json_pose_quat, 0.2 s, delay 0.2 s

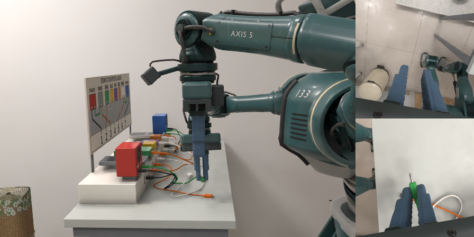R 374 -48 74, -4 19 -98, 97 23 1, 10. L 364 330 242, 0 0 -100, 0 -100 0, 22. Base. Camera 336 993 392, 10 -99 -14, -100 -9 -3
{"right": {"position": [0.374, -0.048, 0.074], "rotation": [0.077, -0.619, -0.779, -0.064], "gripper": 0.010}, "left": {"position": [0.364, 0.330, 0.242], "rotation": [0.001, 1.000, 0.001, 0.001], "gripper": 0.022}, "base": [0.000, 0.000, 0.000]}

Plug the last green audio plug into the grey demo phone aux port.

{"right": {"position": [0.407, -0.074, 0.110], "rotation": [0.062, -0.788, -0.608, -0.077], "gripper": 0.000}}
